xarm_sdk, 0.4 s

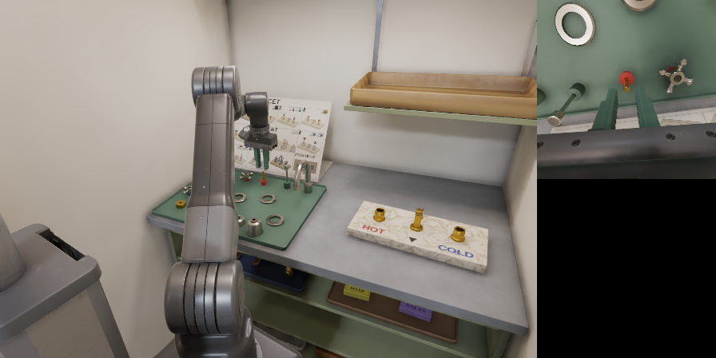R 657 331 87, 0 0 -100, -8 100 0, 22. Camera -201 -345 609, 70 53 -47, 58 -81 -6
arm.set_servo_cartesian([656.8, 330.6, 86.8, -179.9, 0.0, -175.2])
arm.set_gripper_position(169)

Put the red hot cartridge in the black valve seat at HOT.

arm.set_servo_cartesian([656.7, 330.4, 48.0, -179.8, 0.0, -175.2])
